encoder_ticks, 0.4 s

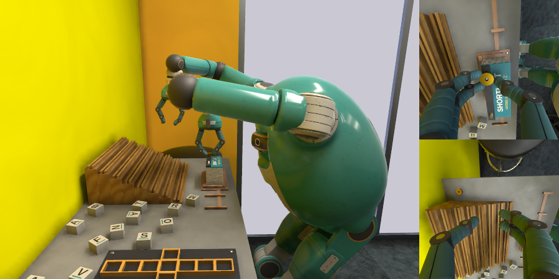R joints 123 89 -76 114 105 -91 -126, 475 -274 192, 13 0 -99, -99 2 -13, 34, tips 0 -26 145, 12 25 146, -12 25 146. L joints 127 21 -77 105 -80 87 -81, 317 -117 98, 0 2 -100, -98 22 0, 17, tips 0 17 144, 12 -21 147, -12 -15 146. Torso joints 384. Base. Camera 378 946 414, -5 -97 -24, -100 6 -1
3442,3063,1184,3350,3239,1009,619,34,0,-26,145,12,25,146,-12,25,146,3498,2286,1177,3243,1139,3035,1124,17,0,17,144,12,-21,147,-12,-15,146,384,0,0,2048

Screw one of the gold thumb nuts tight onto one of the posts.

3427,2925,1149,3047,3223,970,392,35,0,-27,145,12,25,146,-12,26,146,3510,2293,1191,3241,1156,3047,1118,36,0,25,145,12,-27,147,-12,-29,147,384,0,0,2048
